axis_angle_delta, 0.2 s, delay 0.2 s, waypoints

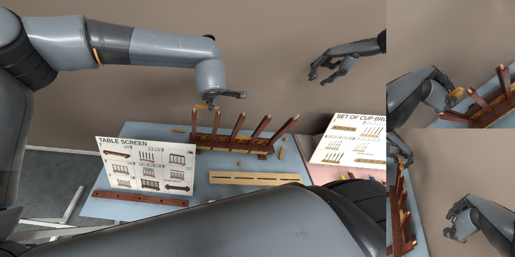R 421 -529 454, 0 0 -100, 94 35 0, 20, tips 17 29 124, 25 65 125, 6 65 125, -13 40 67. L 482 -165 338, 2 0 -100, -95 33 -2, 10, tips 18 -35 123, 25 -61 125, 6 -61 124, -14 -43 57. Base. Head -12 55. Camera 121 -15 722, 56 -12 -82, -21 -98 0

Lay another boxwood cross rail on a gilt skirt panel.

right position: 0.0 0.0 0.0; rotation: 0.54 -0.53 -0.65 0.3; gripper: 2.0; thumb: 0.0 -0.1 0.0; index: 0.0 0.0 0.0; middle: 0.0 0.0 0.0; ring: 0.0 0.0 0.0
left position: 0.0 -0.1 -1.0; rotation: 0.94 -0.35 -0.04 2.9; gripper: 0.0; thumb: 0.4 -3.1 -1.4; index: -0.2 1.9 -0.8; middle: 0.0 1.5 -0.8; ring: 0.0 0.1 0.0
base: 0.0 0.0 0.0
